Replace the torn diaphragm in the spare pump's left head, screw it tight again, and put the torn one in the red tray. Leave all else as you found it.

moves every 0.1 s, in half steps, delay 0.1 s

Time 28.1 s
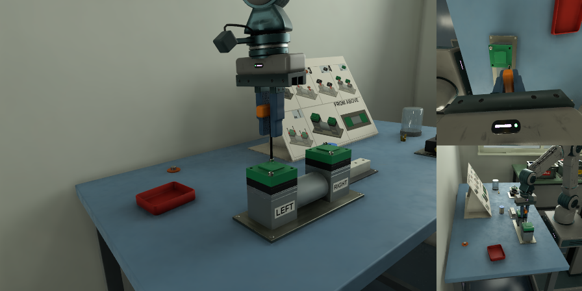C515 R524534379500600499427500568015e598445343

R500504503500380497500e496500499
R500504503500382500500
R500504503500392500500
R500504503500406500500
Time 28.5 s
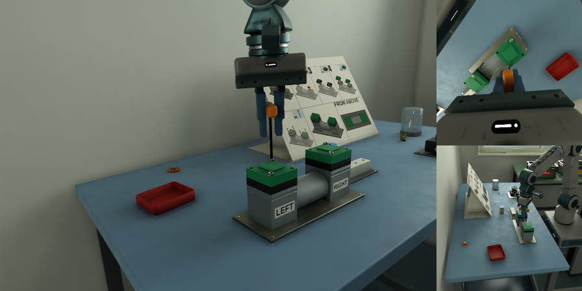C515 R524534379500600500400500492015e598445343

R499504501500430500500
R499504501500452500500
R499504501500474500500
hold
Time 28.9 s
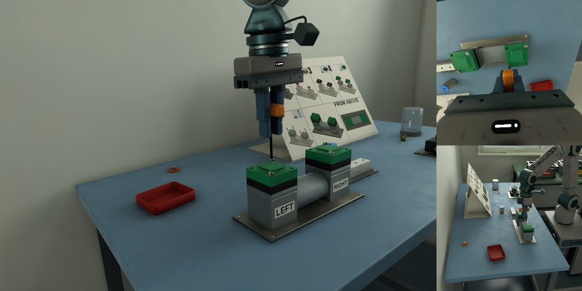C515 R524534379500600500417500444015e599445344

hold
hold
R500496503501512501500
R500488503501530501500
